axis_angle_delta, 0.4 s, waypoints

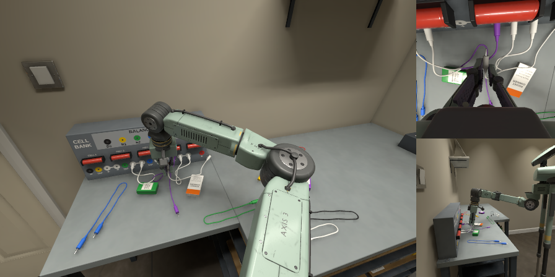R 688 309 67, 18 9 -98, 45 -89 0, 10. Base. Camera 242 24 518, 82 23 -53, 27 -96 0

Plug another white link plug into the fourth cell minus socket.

position: 1.3 1.5 -1.4; rotation: 0.04 -0.14 0.99 3.5; gripper: 0.0
base: 0.0 0.0 0.0
